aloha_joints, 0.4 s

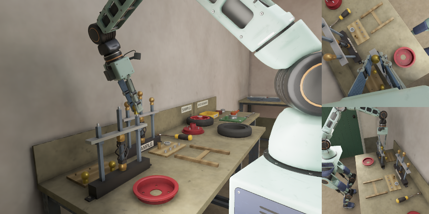R joints -31 38 -31 79 -4 73 103, 571 9 257, -5 -39 -92, -99 10 1, 25. Torso joints 391. Base. Camera -63 459 369, 73 -67 -15, -68 -74 -3
[-0.548, 0.659, -0.533, 1.376, -0.077, 1.272, 1.795, 0.18, 0.391, 0.000, 0.000, 0.000]

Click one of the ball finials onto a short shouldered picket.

[-0.549, 0.666, -0.531, 1.390, -0.075, 1.251, 1.801, 0.00, 0.391, 0.000, 0.000, 0.000]
